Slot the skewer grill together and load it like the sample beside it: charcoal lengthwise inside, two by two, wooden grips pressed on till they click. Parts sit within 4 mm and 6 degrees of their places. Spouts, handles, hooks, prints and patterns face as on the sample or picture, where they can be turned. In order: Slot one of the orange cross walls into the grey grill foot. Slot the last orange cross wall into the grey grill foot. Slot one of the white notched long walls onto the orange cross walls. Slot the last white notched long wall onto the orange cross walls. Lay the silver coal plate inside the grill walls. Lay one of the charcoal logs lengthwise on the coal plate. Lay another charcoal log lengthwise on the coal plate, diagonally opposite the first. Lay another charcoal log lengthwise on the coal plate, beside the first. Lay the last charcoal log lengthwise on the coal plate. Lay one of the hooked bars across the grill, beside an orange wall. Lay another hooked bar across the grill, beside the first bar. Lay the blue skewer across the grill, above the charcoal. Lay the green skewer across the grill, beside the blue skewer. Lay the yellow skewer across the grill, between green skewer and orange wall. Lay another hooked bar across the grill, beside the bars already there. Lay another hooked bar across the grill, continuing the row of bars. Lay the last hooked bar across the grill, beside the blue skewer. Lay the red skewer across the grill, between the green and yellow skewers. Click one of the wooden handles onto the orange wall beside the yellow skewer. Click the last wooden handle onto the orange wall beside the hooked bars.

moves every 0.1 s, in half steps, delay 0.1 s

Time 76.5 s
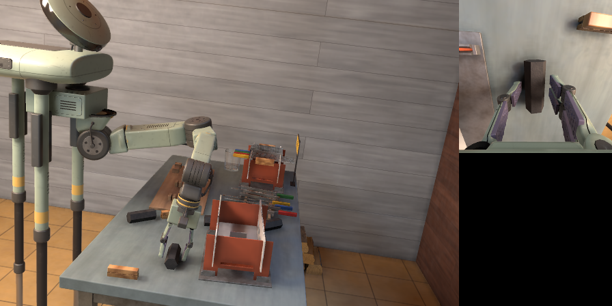C516 R480665548483598500402483501048e488596638

hold
hold
R500482500
R503460501
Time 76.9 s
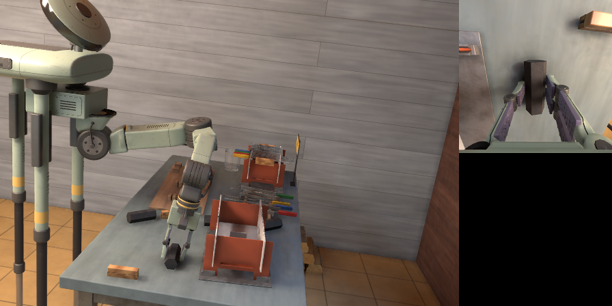C516 R480665548483598500402483501036e488597638

R509430501
R515410500
R527398498500502500500
R540400497
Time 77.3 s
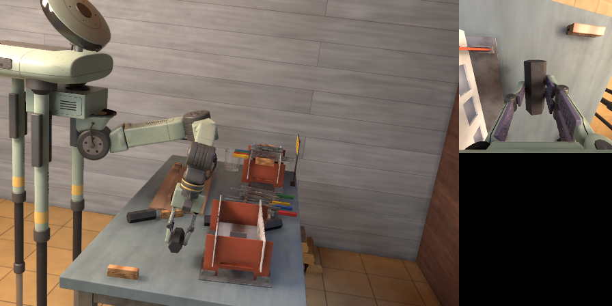C516 R482650548483599500402483502036e487591638

R555408498
R568418499
R584432499502502499500
R590444499
